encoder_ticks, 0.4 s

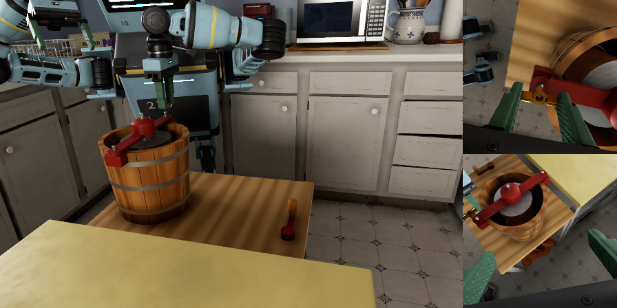R joints 144 54 -47 119 -77 102 30, 439 -220 414, 55 33 -77, 63 -77 11, 110. L joints 146 15 -82 95 -69 101 153, 462 12 253, -1 -1 -100, 93 -36 -1, 41. Torso joints 243. Base. Camera 1367 115 477, -91 7 -40, 10 99 -5
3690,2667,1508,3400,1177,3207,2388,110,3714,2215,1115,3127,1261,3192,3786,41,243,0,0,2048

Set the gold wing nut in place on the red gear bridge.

3690,2668,1508,3400,1177,3207,2388,110,3704,2211,1108,3132,1250,3183,3790,31,243,0,0,2048
